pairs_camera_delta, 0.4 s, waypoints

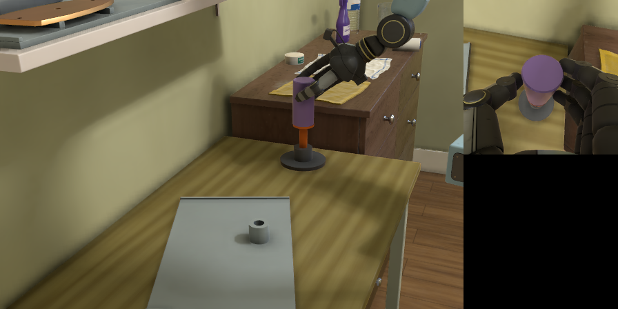R 201 -173 1558, -73 47 50, 31 -42 85, 56, tips 0 -40 176, 30 36 178, 0 39 178, -30 34 177. Camera 675, -4 -92 -39

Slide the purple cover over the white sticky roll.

position x=+3 y=-17 z=-10 rotation rx=-0.8 ry=+1.6 rz=-1.1 grip=+22 thumb thumb_x=+0 thumb_y=-13 thumb_z=+0 index index_x=+0 index_y=+14 index_z=+0 middle middle_x=+0 middle_y=+12 middle_z=+0 ring ring_x=+0 ring_y=+16 ring_z=+1
